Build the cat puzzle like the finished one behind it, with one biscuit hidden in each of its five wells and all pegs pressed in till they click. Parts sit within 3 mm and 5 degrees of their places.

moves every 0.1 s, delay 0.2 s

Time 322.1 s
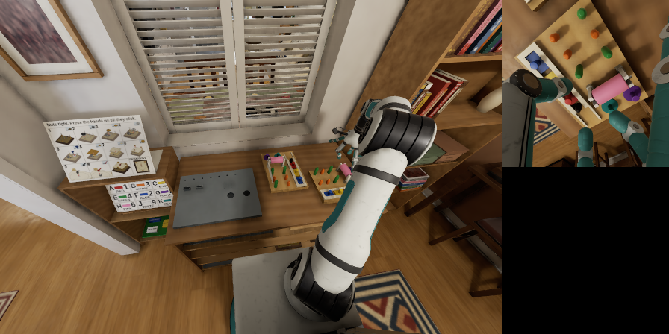C548 R621646405501600500599499516055t500464647i609465633m521529647r479529647l387463629e573553320 E492548

hold
hold
hold
hold
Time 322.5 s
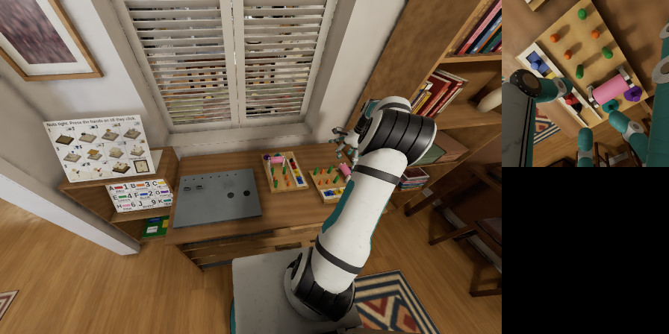C548 R620646405500600500599500516055t500464647i609465633m521529647r479529647l387463629e573553320 E492548

hold
hold
hold
hold
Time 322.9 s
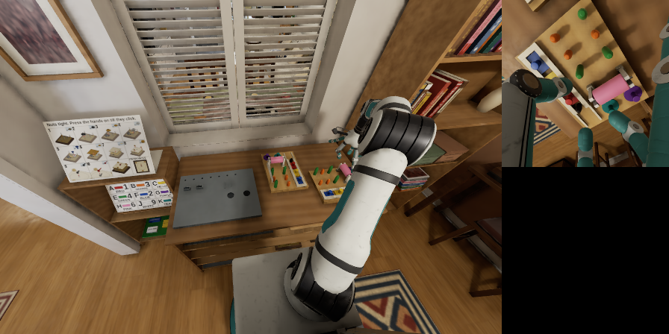C548 R620646405500600500599500516055t500464647i609465633m521529647r479529647l387463629e573553320 E492548

hold
hold
hold
hold
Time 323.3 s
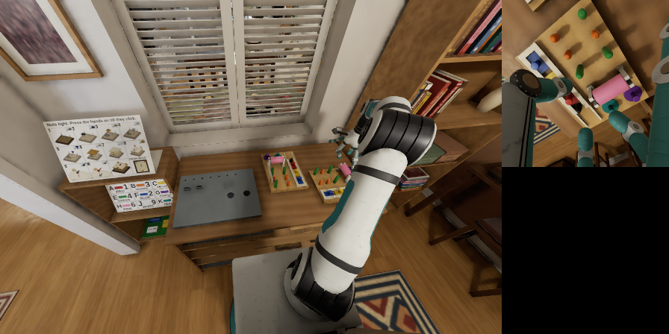C548 R620646405500600500599500516055t500464647i609465633m521529647r479529647l387463629e573553320 E492548

done
